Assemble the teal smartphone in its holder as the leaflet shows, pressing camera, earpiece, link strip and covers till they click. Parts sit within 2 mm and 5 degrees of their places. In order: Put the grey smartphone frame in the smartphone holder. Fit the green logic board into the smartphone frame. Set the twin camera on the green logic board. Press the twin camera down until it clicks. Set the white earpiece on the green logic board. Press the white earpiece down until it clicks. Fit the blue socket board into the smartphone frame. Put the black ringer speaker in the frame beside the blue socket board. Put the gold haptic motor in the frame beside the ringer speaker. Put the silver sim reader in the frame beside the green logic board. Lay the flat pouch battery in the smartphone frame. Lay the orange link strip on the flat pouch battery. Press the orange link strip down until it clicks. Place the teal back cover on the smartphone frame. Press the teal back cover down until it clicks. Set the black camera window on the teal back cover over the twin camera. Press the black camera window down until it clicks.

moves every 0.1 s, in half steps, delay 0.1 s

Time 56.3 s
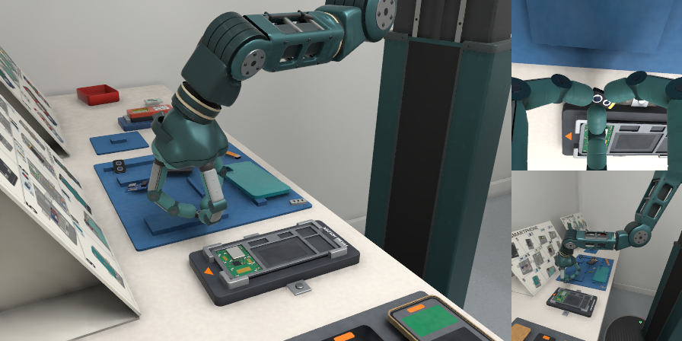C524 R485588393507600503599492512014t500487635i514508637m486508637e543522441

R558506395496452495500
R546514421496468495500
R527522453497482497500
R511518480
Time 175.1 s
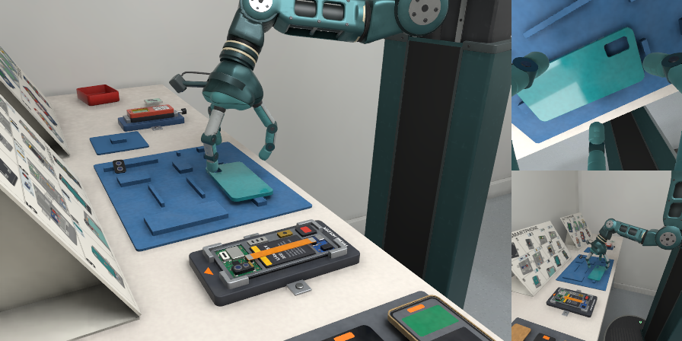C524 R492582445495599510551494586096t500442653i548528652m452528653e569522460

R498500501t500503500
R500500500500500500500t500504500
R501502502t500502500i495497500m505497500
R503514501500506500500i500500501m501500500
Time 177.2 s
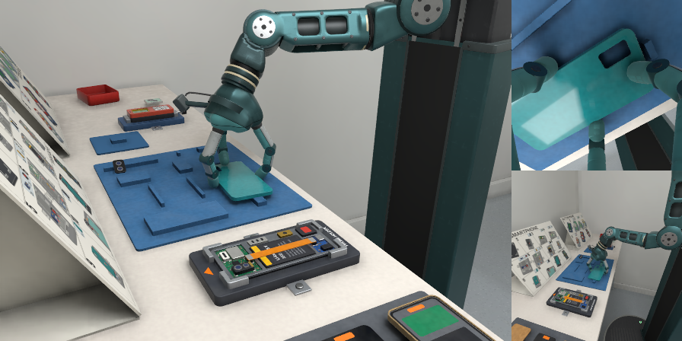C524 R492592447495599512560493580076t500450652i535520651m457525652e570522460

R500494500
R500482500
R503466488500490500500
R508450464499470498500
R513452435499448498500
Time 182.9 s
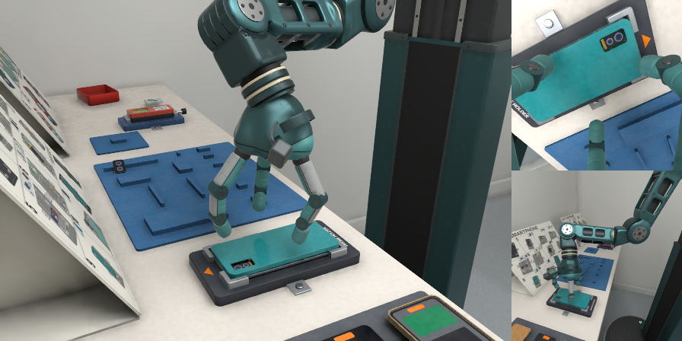C524 R505581383490599497408492538088t500447652i545526653m455526652e540518439

R506526532516440486500
R504534520513456490500
R504526509508478494500
R502512504
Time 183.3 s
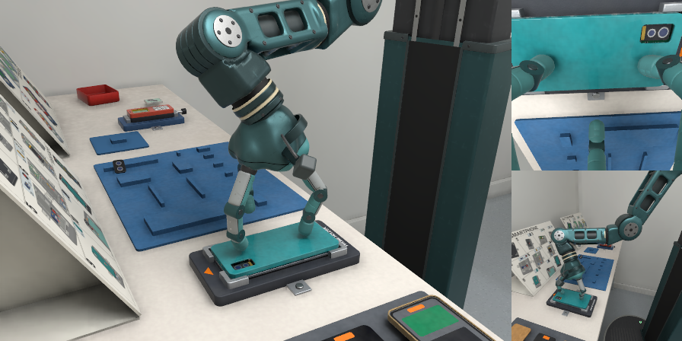C524 R506586388498600504400498506088t500447652i545526653m455526652e535515433

R501506502500500500500
R500506504500500500500i501501499
R499506507
R497506508i501501500
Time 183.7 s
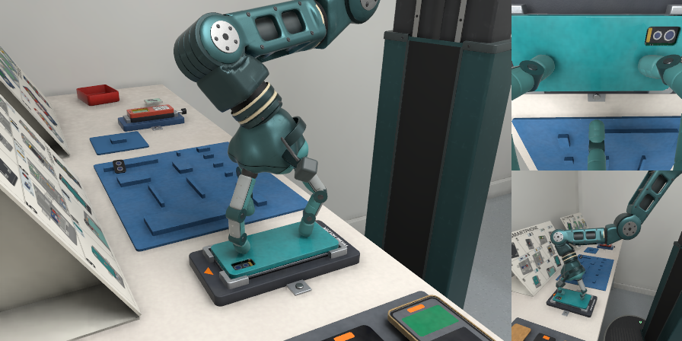C524 R506586388498600503400498505089t500447652i545526652m455526652e534515433

R497504508
R497504508
hold
Rt500501501
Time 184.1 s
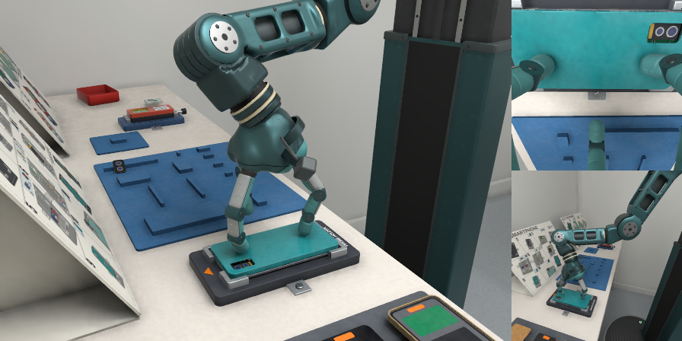C524 R506586389498600503400498505090t500447652i547527652m455526652e534515434

R500504500
R502506495i498499501
R504510494t500501500
R505514498i498499501
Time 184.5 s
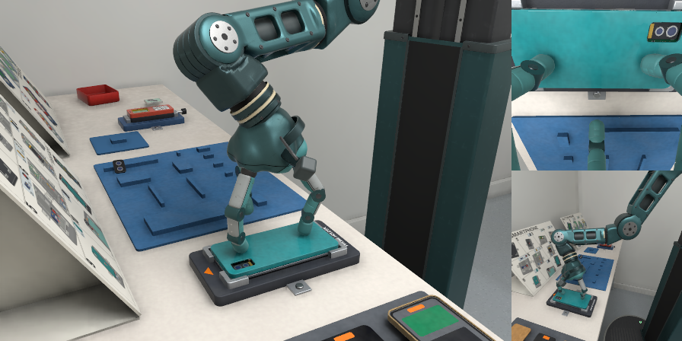C524 R506586389498600503400498505090t500447653i547527652m455526652e534515434

R505522502
R506530504i498499501
R507534506
R509538505
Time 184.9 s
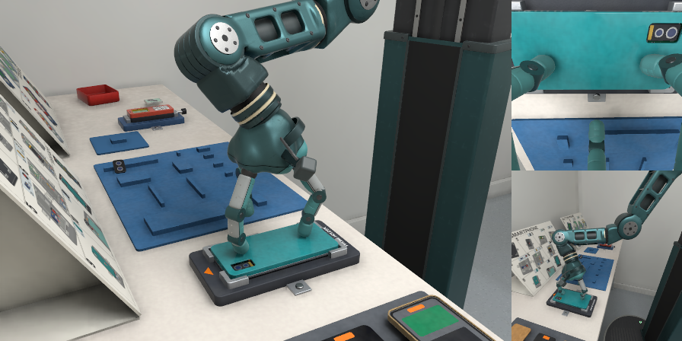C524 R506587389498600501400498505089t500448652i546527652m455526652e534515434

R509538505
R509536505i497498501
R505526502
R504514498
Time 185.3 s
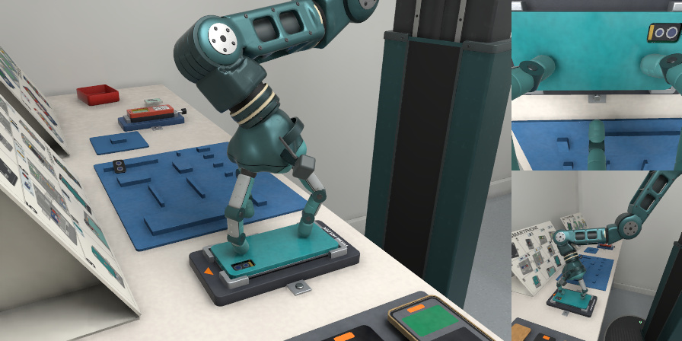C524 R506587389499600500400499506089t500448652i547527652m455526652e534515434

R502502495
R501490493506500504500t500500501i496498502
R500478496499506507500
R502466499490510513500i499500500
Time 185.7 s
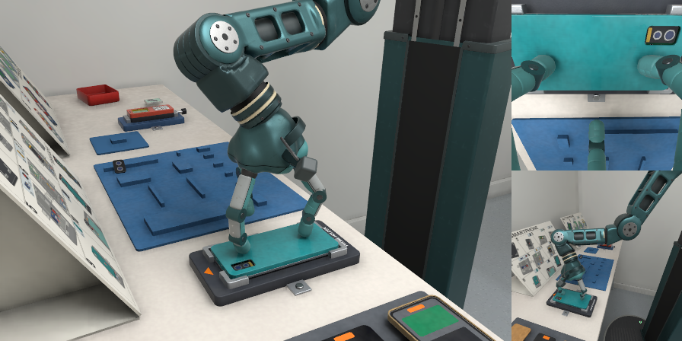C524 R506585387497600502400497507087t500448653i544525653m455526652e536516435

R504462505487512515500i502501499
R504464505488510512500t500500499
R501478502
hold
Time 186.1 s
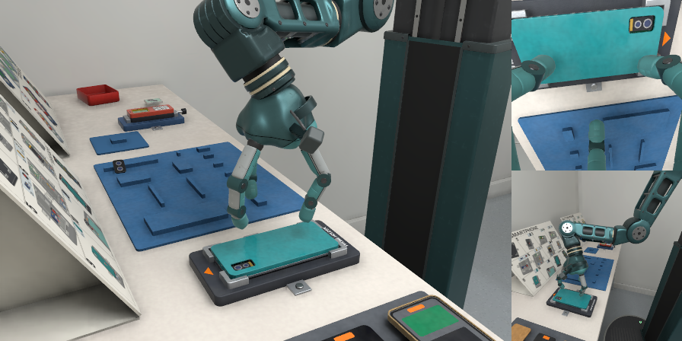C524 R506578388489599494401490514088t500448653i545526653m455526652e541518440

R497502499500502500500
hold
hold
R487500515500508500500t500503500i498499500m502499500
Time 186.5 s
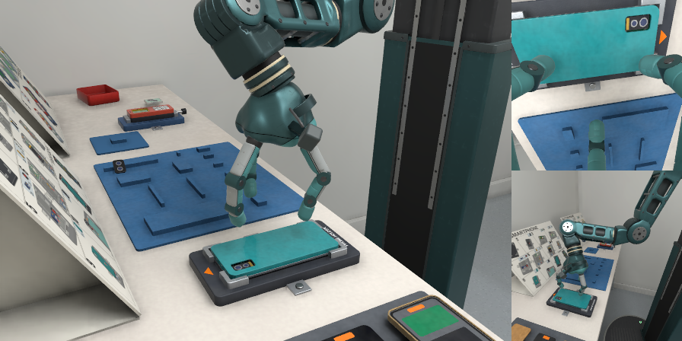C524 R506578388489599494402490515088t500448652i545526652m455526652e542519441

R470502531503520501500t500509500i493496500m507496500
R447506552504538500500t500512495i490494495m510494495
R426508570505554502500t500512491i490494492m510494492
R417510583506568504500t500511487i490494487m510494487
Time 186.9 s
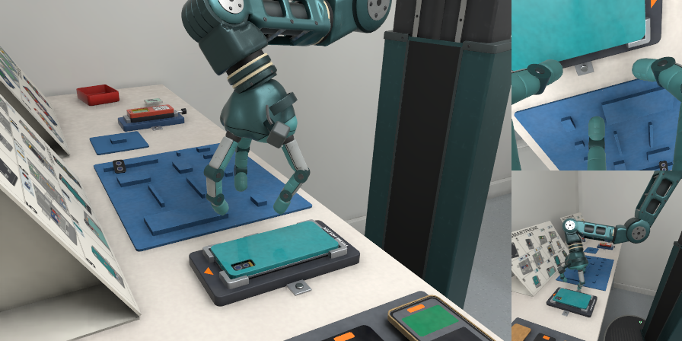C524 R498579396488599498406489533069t500458650i538522650m462522650e540519443

R416508586505576506500t500512489i490494488m510494488
R416508586507580510500t500509493i490494492m510494492
R416508586508582512500t500506497i490495496m510494496
R413510585507584515500i494497499m506497499
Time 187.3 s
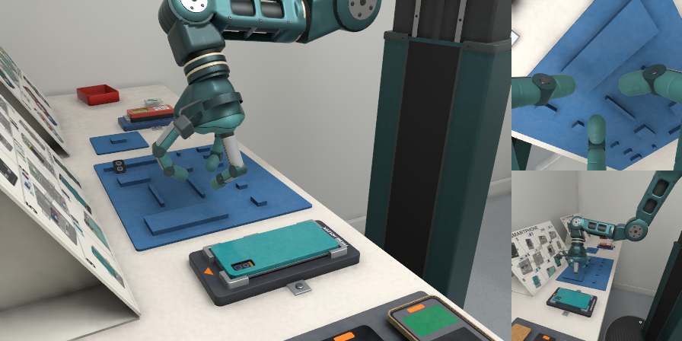C524 R480581414486598510437483576042t500471637i525515637m475515637e538519448

R413508585506584519500t500502499i496498499m504498499
R413508585505582522500t500504500i498499500
R413508585504582524500t500500499i492496497m507496497
R413508585503578527500t500502500i499500500m501500500
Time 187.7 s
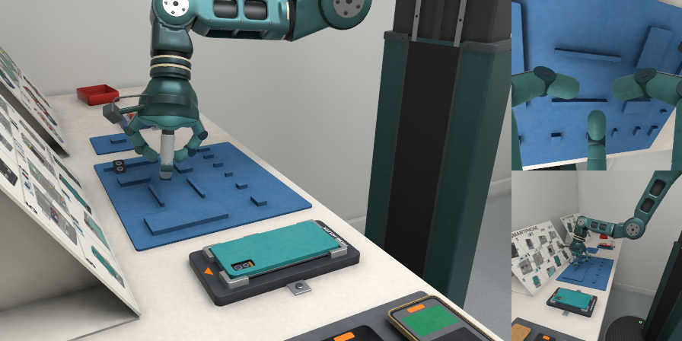C524 R463583432484596523492476597032t500475636i520512636m480512636e535519452

R413508585503574527500t500504498i496498498m504498498
R414508582503568527500t500503500i503502501m497502501
R416506577503560527500m498501501
R435506562503544521500
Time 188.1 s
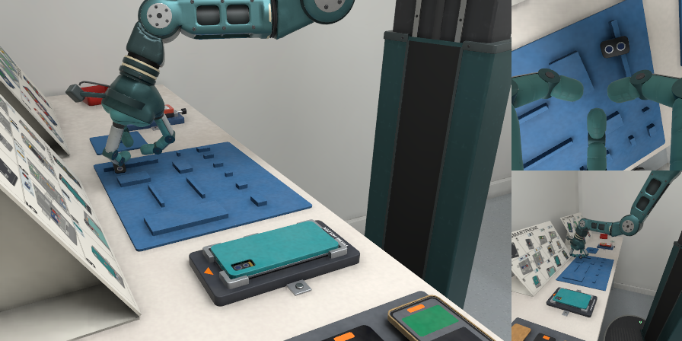C524 R443585451482592535550479584027t500477636i519511636m481511635e527516455

R455504542500526515500
R478500521501512508500
R492498506
hold
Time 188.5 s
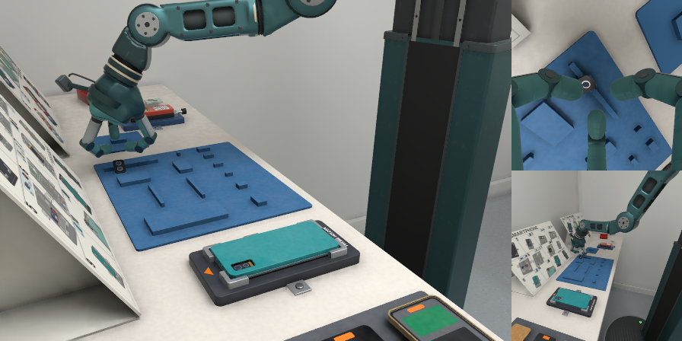C524 R437585457480591538562482576029t500477636i520511636m481511636e523515456

hold
hold
hold
R503512497
R504526494499502498500
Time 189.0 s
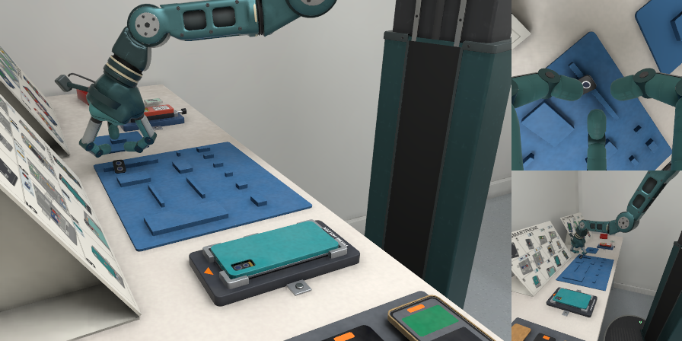C524 R437585457480590538562482577029t500477636i520511636m481511636e523515455

R504540494
R501542497501502497500
R498536501
R495522504
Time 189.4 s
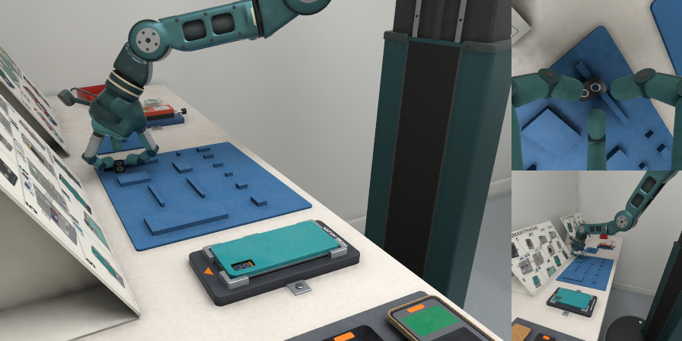C524 R438592456482591538562481576029t500477636i520511636m481511636e521513455

hold
R501502502
hold
Rt500503500i498499500m502499500
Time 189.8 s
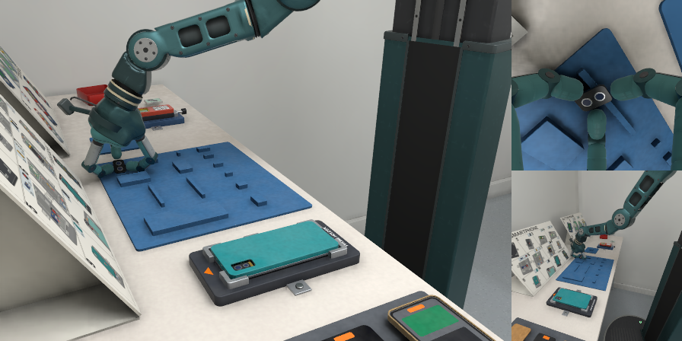C524 R437595457482591538562480576029t500477636i520511636m481511636e518512455

Rt500505500i496498500m504498500
hold
Rt500504500i496498500m504498500
Rt500498500i496498500m499500500
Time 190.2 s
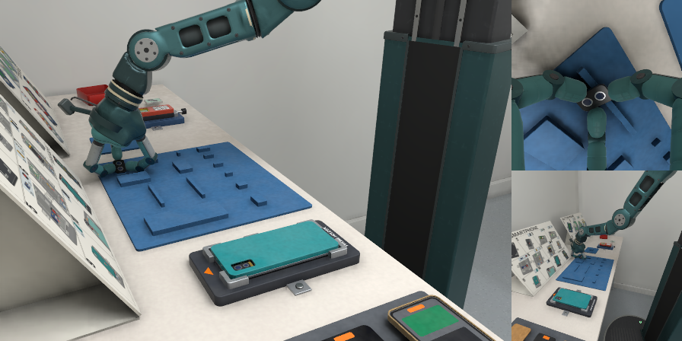C524 R437595457482591538562480576022t500481636i517510636m483510637e518512455

Rt500500499i498499499m502499498
Rt500502498i496498497m505497497
Rt500502499i499499498m503498498
Rm503498499
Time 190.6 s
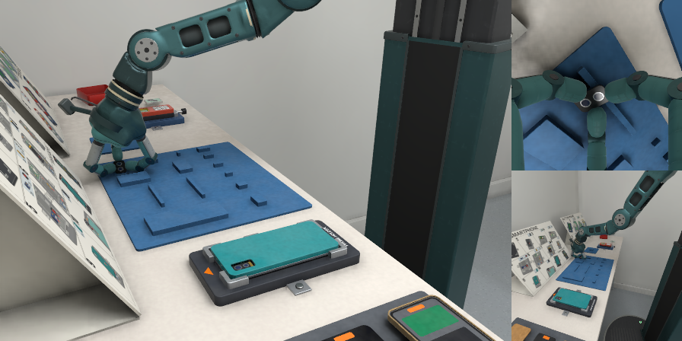C524 R437595457482591538562480576021t500481636i515509636m483510636e519512455

hold
hold
R500486500t500502499
R504472494499496498500
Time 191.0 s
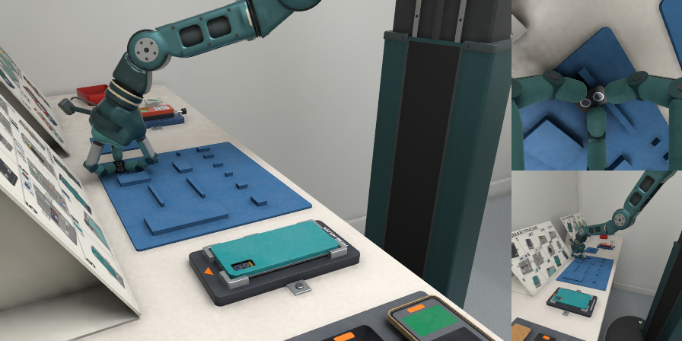C524 R437595457482591538562480576020t500481636i515509635m484509636e519512455

R523462468499484492500
R546462436498470486500m504498498
R563476411497458479500t500503499i498499500
R570490401497452477500i498499499
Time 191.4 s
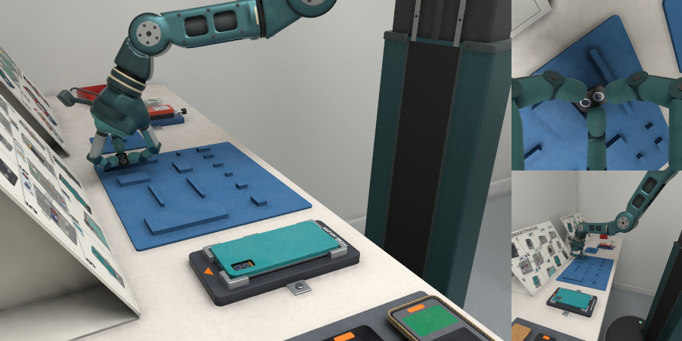C524 R442588450483592535553478582020t500481636i515509635m484509636e524515454

R572498396494446476500t500503498m505497497
R570500397493444475500
R572502396491442475500
R572500396490440478500
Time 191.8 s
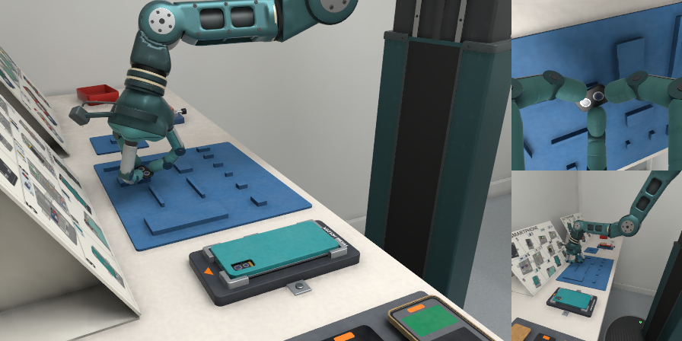C524 R458587427487596526510476596020t500481636i515509636m484509636e530517449

R573500398491436480500
R572500396489436481500
R572500396488438483500
R570500397489440485500
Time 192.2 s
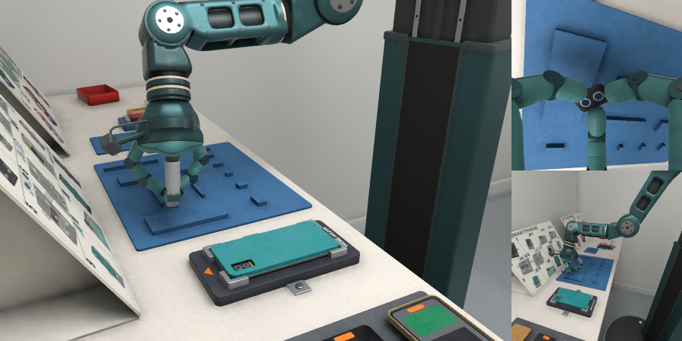C524 R473587405491599514465483592020t500481636i515509636m484509636e530516443

R572500396488440488500
R572500396488444488500
R573502398487448490500
R568504402489454494500
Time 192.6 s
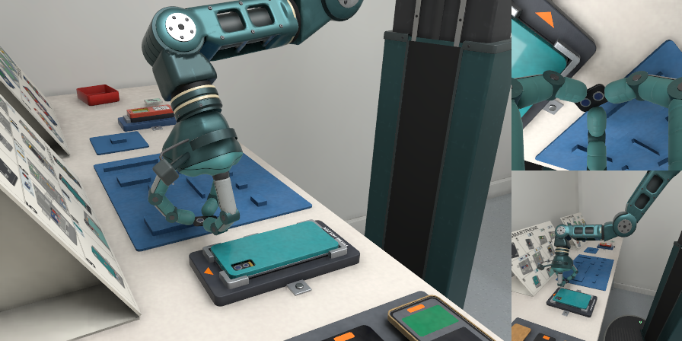C524 R488587384495600504429494571020t500481636i515509636m484509636e529512433

R552514424492468497500
R533520452497482497500
R515516480
R504504494
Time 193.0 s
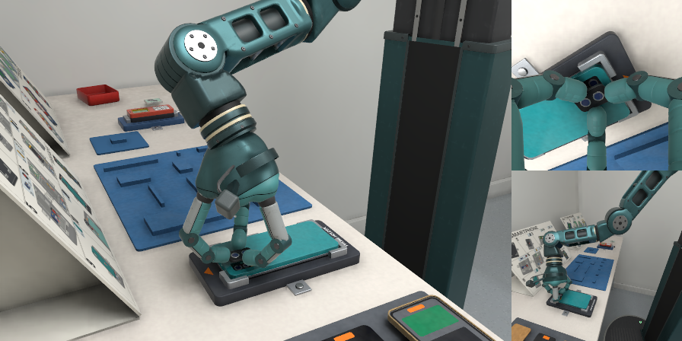C524 R498589371497600499417498555020t500481636i515509636m484509636e528509426

hold
hold
R499502503498500501500
R498504501496500502500
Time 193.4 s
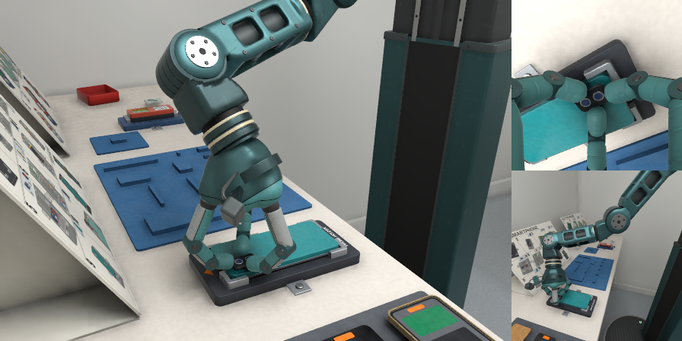C524 R498590370497600499416499555020t500481636i515509636m484509636e527508425

R498506501
R500506500
R500504500i499499500
Ri499499500m504498498
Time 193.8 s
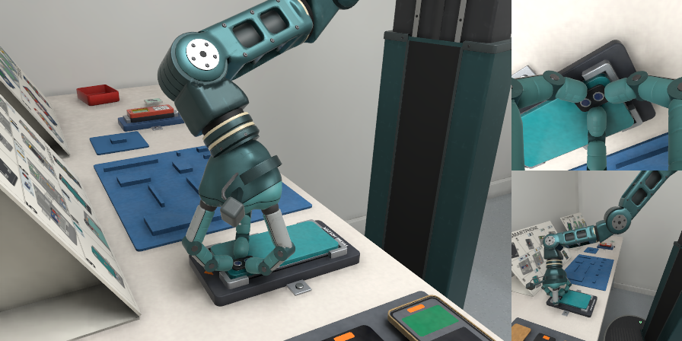C524 R498591370497600497416499555020t500481636i515509636m484509636e527509426

Rt500501500i499500500m501499500
Rt500499500i501500500m499500500
Ri501501500m499501500
Rt500497500i502501500m498501500
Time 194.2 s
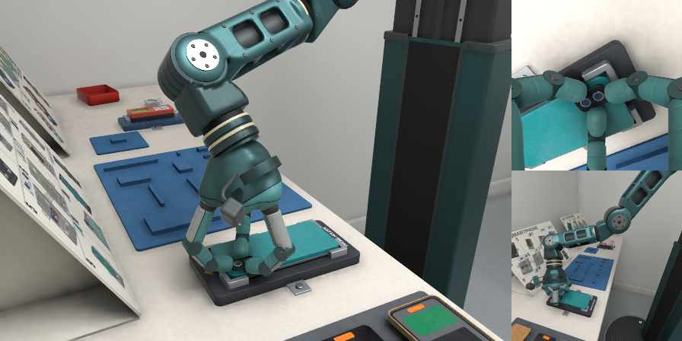C524 R498591370497600497416499555020t500481636i515509636m484509636e527509426

Ri503501500m498501500
Rm498501501
Rm498501501
Rm498501501
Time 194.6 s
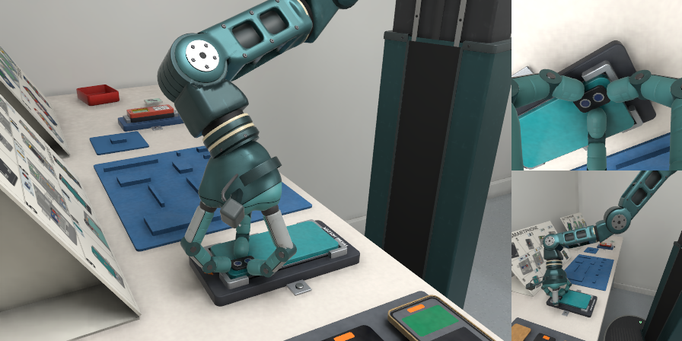C524 R498591370497600497416499555025t500478636i517510636m482510636e527509426

R500494500m497502501
R500488500
R500478500i501500500m499501500
R501470502t500503500i498499500m502499500
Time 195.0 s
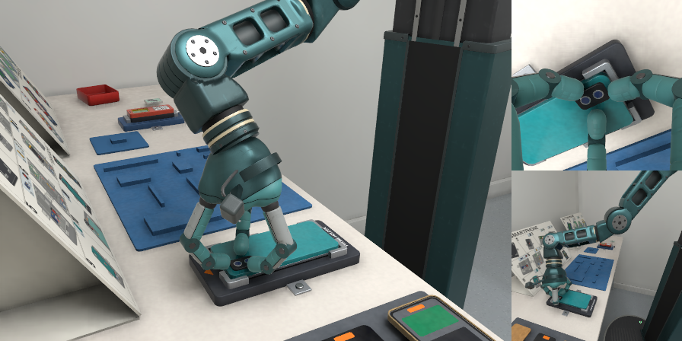C524 R498589370497600497416499555028t500478636i518510636m480512637e528510426

R501468502t500505501i496498501m504498500
R500472500m504498500
R500482500t500504500i496498500m504498500
Rt500504500m504497500
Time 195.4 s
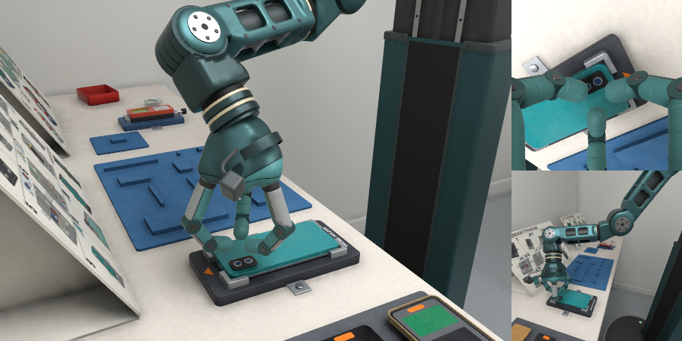C524 R498583370497600497416499555019t500483637i514508637m484510636e530511428

Rt500500499m501500499
Rt500502499i496498498m503498498
Rt500502500i498499500m502499500
R500502500t500504501i496498501m503498501
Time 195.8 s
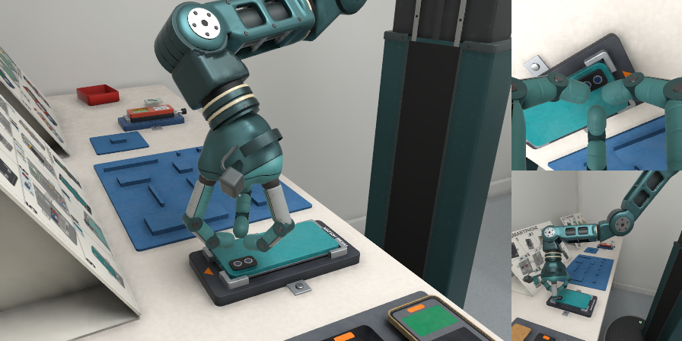C524 R498583370497600497416499555012t500485636i511506636m487508635e530511428

R500506500t500504501i497498501m503498501
R500510500502500499500t500505500i496498500m504498500
R503512501t500505500i495497500m504497500
R503514501503500497500t500505500m504498500
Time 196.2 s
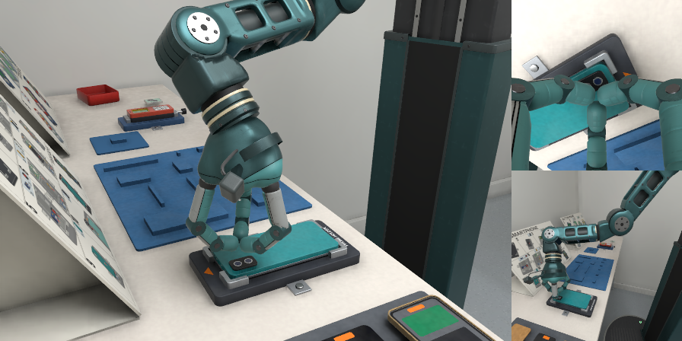C524 R498585370497600498416499555004t500490637i508505637m490506636e529510427

R503516503503500497500t500505500i496498500m504498500
R501516502503500497500m505497500
R503516501t500503497i496498497m503498498
R503516501t500504497i494497496m504498497
